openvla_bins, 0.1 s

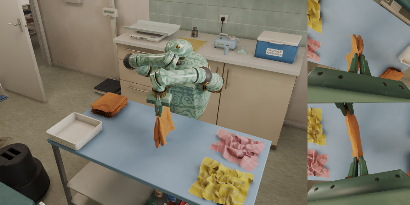R 64 -22 1437, -9 95 30, -96 -17 22, 6. L 25 55 1328, -1 78 62, -96 -18 22, 7. Base. Camera 1001, -2 -85 -52

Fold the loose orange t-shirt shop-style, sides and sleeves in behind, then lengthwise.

121 127 125 129 116 125 16 127 127 124 129 116 126 16 128 128 128
